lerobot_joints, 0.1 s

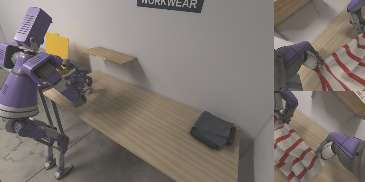R joints 47 22 -44 122 -4 -95 52, 476 -73 879, 13 -2 -99, 98 -11 13, 0, tips 14 43 124, 21 49 125, 5 50 126, -12 47 122. L joints 88 49 -85 106 39 -43 44, 549 104 877, 13 -8 -99, -86 48 -15, 0, tips 15 -37 125, 22 -51 126, 2 -49 125, -13 -47 122. Torso joints 444. Base. Camera -371 -1121 1639, 74 42 -53, 53 -85 7
{"right_j1.pos": 46.6, "right_j2.pos": 21.5, "right_j3.pos": -44.2, "right_j4.pos": 121.6, "right_j5.pos": -4.3, "right_j6.pos": -94.5, "right_j7.pos": 52.3, "right_grip.pos": 0, "right_thumb_x.pos": 14.0, "right_thumb_y.pos": 42.6, "right_thumb_z.pos": 123.7, "right_index_x.pos": 21.4, "right_index_y.pos": 48.5, "right_index_z.pos": 125.1, "right_middle_x.pos": 5.3, "right_middle_y.pos": 50.2, "right_middle_z.pos": 126.4, "right_ring_x.pos": -12.2, "right_ring_y.pos": 46.9, "right_ring_z.pos": 121.7, "left_j1.pos": 88.3, "left_j2.pos": 48.5, "left_j3.pos": -85.0, "left_j4.pos": 105.5, "left_j5.pos": 38.7, "left_j6.pos": -42.8, "left_j7.pos": 44.5, "left_grip.pos": 0, "left_thumb_x.pos": 14.5, "left_thumb_y.pos": -37.4, "left_thumb_z.pos": 124.7, "left_index_x.pos": 22.4, "left_index_y.pos": -50.6, "left_index_z.pos": 125.8, "left_middle_x.pos": 1.8, "left_middle_y.pos": -48.6, "left_middle_z.pos": 125.4, "left_ring_x.pos": -12.6, "left_ring_y.pos": -46.5, "left_ring_z.pos": 121.9, "t1.pos": 444.3, "forward.pos": 0.0, "left.pos": 0.0, "turn_left.pos": 0.0}

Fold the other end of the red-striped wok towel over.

{"right_j1.pos": 47.2, "right_j2.pos": 20.9, "right_j3.pos": -43.4, "right_j4.pos": 119.3, "right_j5.pos": -3.8, "right_j6.pos": -93.7, "right_j7.pos": 52.5, "right_grip.pos": 0, "right_thumb_x.pos": 19.1, "right_thumb_y.pos": 71.1, "right_thumb_z.pos": 109.5, "right_index_x.pos": 18.6, "right_index_y.pos": 30.2, "right_index_z.pos": 115.6, "right_middle_x.pos": 4.7, "right_middle_y.pos": 38.9, "right_middle_z.pos": 120.0, "right_ring_x.pos": -12.2, "right_ring_y.pos": 46.9, "right_ring_z.pos": 121.8, "left_j1.pos": 89.0, "left_j2.pos": 47.0, "left_j3.pos": -85.7, "left_j4.pos": 102.5, "left_j5.pos": 40.9, "left_j6.pos": -42.1, "left_j7.pos": 42.4, "left_grip.pos": 0, "left_thumb_x.pos": 18.9, "left_thumb_y.pos": -70.2, "left_thumb_z.pos": 109.6, "left_index_x.pos": 18.3, "left_index_y.pos": -29.4, "left_index_z.pos": 115.7, "left_middle_x.pos": 4.9, "left_middle_y.pos": -39.6, "left_middle_z.pos": 120.6, "left_ring_x.pos": -12.6, "left_ring_y.pos": -46.5, "left_ring_z.pos": 121.9, "t1.pos": 444.3, "forward.pos": 0.0, "left.pos": 0.0, "turn_left.pos": 0.0}
